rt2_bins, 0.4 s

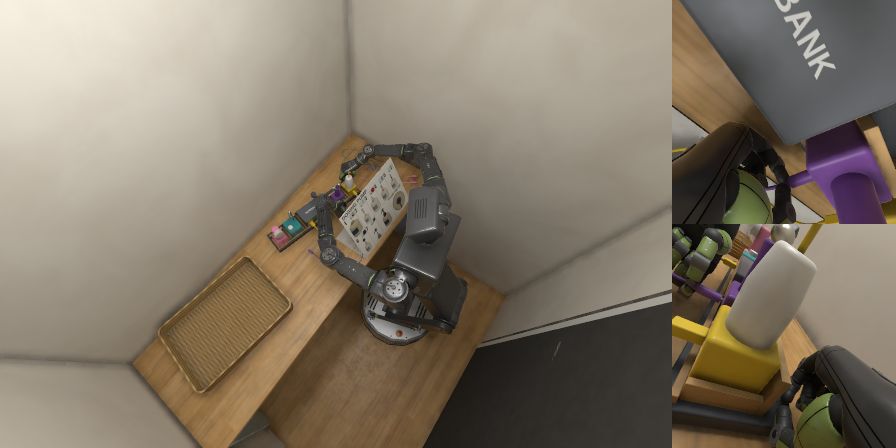R 545 -339 17, 14 30 -94, 64 70 32, 0, tips 18 38 106, 19 57 108, 7 43 75, -10 40 66, -21 39 59. L 459 -189 48, -32 -86 -39, 7 -43 90, 0, tips 15 -38 106, 19 -51 108, 7 -45 63, -10 -43 56, -22 -42 51. Base. Camera 42 524 1449, 26 -37 -89, -88 -46 -7

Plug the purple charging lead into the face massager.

0 127 128 127 128 128 128 236 128 128 128 128 128 128 128 128 128 128 128 128 128 128 128 133 126 128 128 128 128 255 128 128 128 128 128 128 128 128 128 128 128 128 128 128 128 128 128 128
